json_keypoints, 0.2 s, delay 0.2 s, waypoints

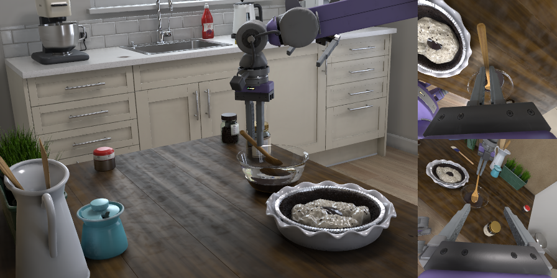R 436 -96 307, 37 77 -52, 92 -22 32, 80. L 504 245 164, 0 -2 -100, 99 -13 0, 9. Camera 245 1386 527, 30 -91 -29, -95 -30 -5
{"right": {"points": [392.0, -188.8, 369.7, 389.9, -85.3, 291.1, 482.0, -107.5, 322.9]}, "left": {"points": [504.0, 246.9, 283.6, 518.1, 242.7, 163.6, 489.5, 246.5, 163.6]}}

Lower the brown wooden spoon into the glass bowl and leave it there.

{"right": {"points": [391.8, -188.3, 369.8, 389.7, -84.8, 291.2, 481.9, -107.1, 323.0]}, "left": {"points": [504.3, 238.1, 251.6, 514.1, 235.1, 131.6, 494.2, 237.7, 131.6]}}
